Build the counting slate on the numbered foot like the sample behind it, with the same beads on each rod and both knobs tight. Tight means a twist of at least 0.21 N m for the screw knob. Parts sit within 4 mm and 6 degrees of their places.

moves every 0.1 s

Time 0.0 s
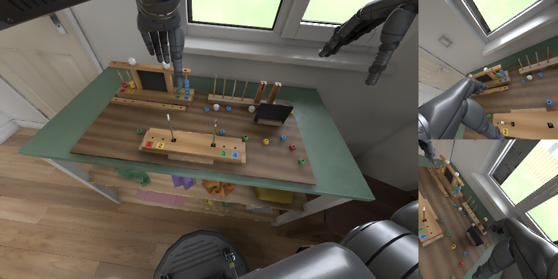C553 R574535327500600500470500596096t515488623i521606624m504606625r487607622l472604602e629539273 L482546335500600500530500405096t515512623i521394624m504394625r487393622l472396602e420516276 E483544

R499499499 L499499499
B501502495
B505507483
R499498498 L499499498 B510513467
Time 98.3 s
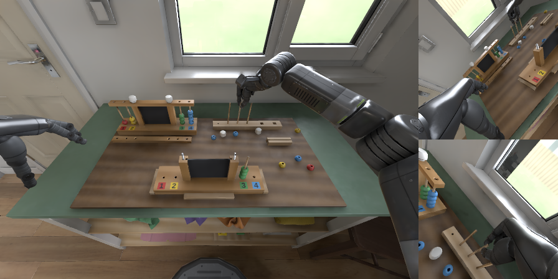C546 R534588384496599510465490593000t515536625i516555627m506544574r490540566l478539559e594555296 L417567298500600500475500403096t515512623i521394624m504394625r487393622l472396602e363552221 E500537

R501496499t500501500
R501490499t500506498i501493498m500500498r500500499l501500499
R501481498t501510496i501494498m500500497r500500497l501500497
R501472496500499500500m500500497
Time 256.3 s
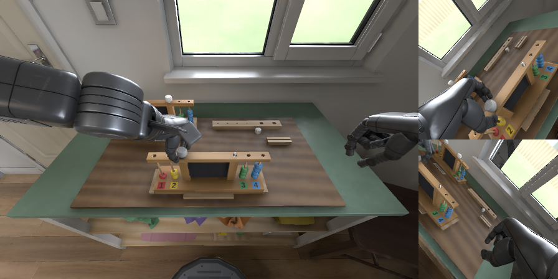C547 R583566299500600500473500596005t515532625i516561625m506544574r490540566l479539560e639553225 L482577312500600499473499404036t515479624i524428625m506428626r490459566l478461560e402503271 E500537

L501498500501441500500e560472513
L500498500501441500500
L499499499500441500500e562482509
L499500499500440500500e553498516
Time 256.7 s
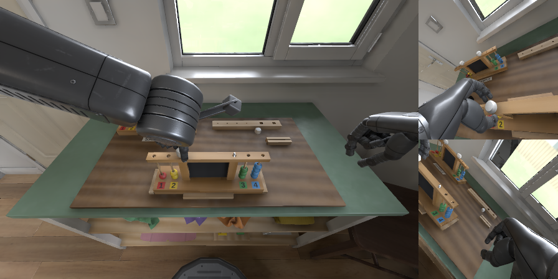C546 R583566299499600500473499596005t515532625i516561625m506544574r490540566l479539560e638553225 L482577312500600500550500414036t515479624i524428625m506428626r490459566l478461560e425494276 E500537

L499499499500440500500
L499500499500441500500
L499499500500441500500
L500500499500455500500
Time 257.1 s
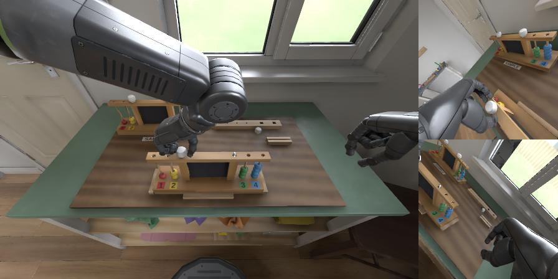C547 R582566299500600500473499596005t515532625i516561625m506544574r490540566l479539560e638552225 L482577312500600500597500477036t515479624i524428625m506428626r490459566l478461560e440496281 E500537

L499499499500476500500
L499499499
hold
hold
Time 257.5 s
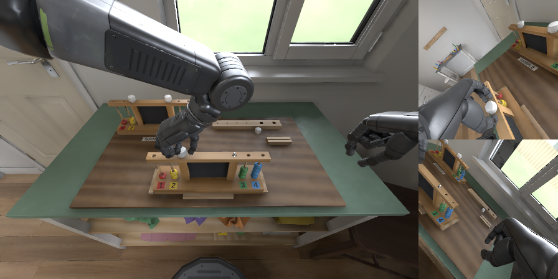C547 R582566299500600500473499596005t515532625i516561625m506544574r490540566l479539560e638552225 L482577312500600500600500498036t515479624i524428625m506428626r490459566l478461560e443497283 E500537

L499500500500501500500t500497500i500504500m500504500
L500500500500502500500t500495500i500505500m500505500
L499499500500502500500i500505500m500505500
L499499499500502500500t499496500i500506500m500506500
